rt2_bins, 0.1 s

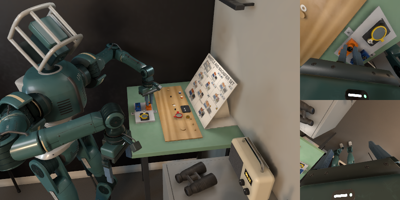R 495 -223 260, 0 0 -100, 0 -100 0, 110. L 271 446 55, 0 0 -100, -47 -88 -1, 18. Base. Camera 871 -718 904, -38 75 -54, 90 43 -4

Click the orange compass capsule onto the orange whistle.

0 128 128 128 128 128 128 0 128 127 127 128 128 128 254 128 128 128
